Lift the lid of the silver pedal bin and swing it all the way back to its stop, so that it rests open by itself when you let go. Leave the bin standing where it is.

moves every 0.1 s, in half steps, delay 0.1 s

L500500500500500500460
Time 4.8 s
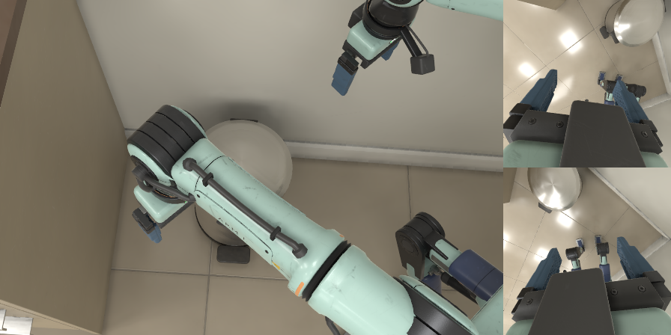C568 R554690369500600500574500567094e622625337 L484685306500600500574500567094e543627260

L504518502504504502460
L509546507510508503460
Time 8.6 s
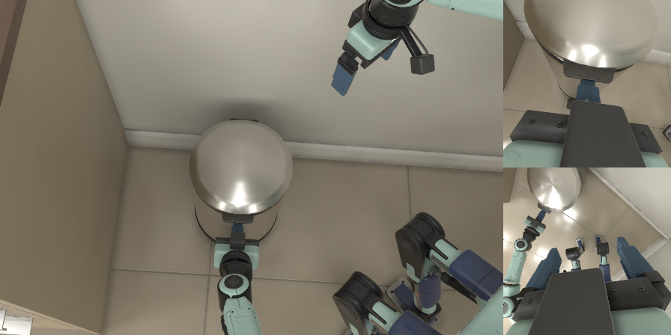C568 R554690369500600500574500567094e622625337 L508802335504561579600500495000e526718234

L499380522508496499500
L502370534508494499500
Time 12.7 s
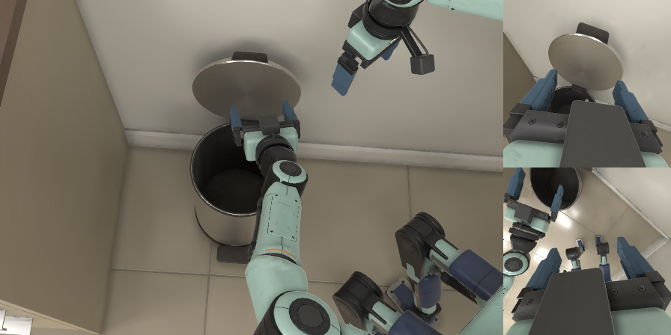C568 R554690369500600500574500567094e622625337 L516738376486550585599500516093e521670262

hold
hold
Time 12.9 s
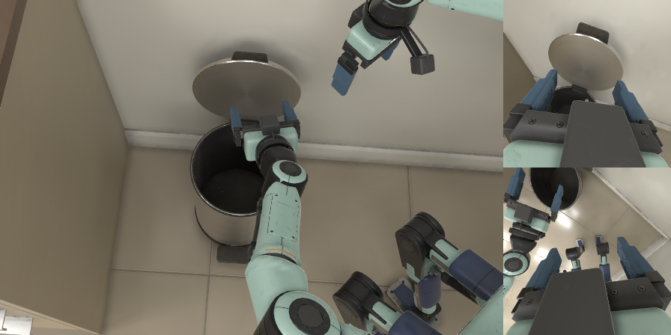C568 R554690369500600500574500567094e622625337 L516738376486550585599500516093e521670262

done
